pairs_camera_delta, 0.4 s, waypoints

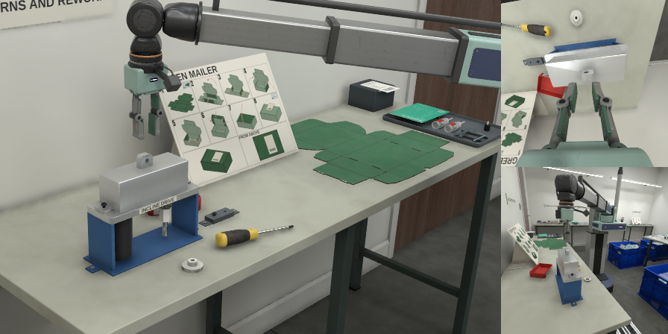R -211 -76 1573, -5 92 38, -74 23 -64, 25. Camera 1581, 5 -93 -38

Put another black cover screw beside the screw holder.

position x=-72 y=+21 z=-75 rotation rx=-2.9 ry=+53.7 rz=+21.8
